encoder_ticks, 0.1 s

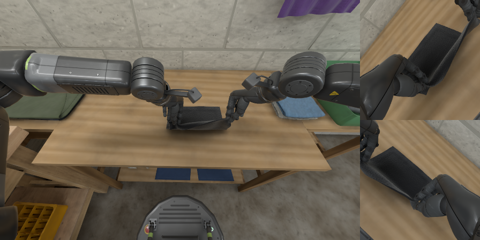R joints 120 62 -109 125 -93 60 -126, 423 -180 893, -27 16 -95, 94 26 -22, 0, tips 15 42 125, 23 52 126, 4 50 125, -13 47 122, -27 49 109. L joints 110 30 -99 117 76 -69 72, 426 16 874, -23 0 -97, -91 36 22, 0, tips 14 -42 125, 26 -49 125, 3 -52 127, -13 -47 122, -28 -49 109. Torso joints 194. Base. Head 0 46. Camera 145 -1 1268, 58 0 -81, 0 -100 0
3416,2754,808,3465,993,2729,618,0,15,42,125,23,52,126,4,50,125,-13,47,122,-27,49,109,3294,2385,926,3380,2908,1260,2866,0,14,-42,125,26,-49,125,3,-52,127,-13,-47,122,-28,-49,109,194,0,0,2048,2049,2569

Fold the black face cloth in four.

3409,2689,807,3358,1071,2759,550,0,19,71,110,19,32,117,5,42,121,-13,48,122,-27,50,109,3280,2373,938,3289,2991,1266,2775,0,19,-71,110,20,-37,120,5,-41,122,-13,-48,122,-28,-49,109,196,0,0,2048,2047,2569
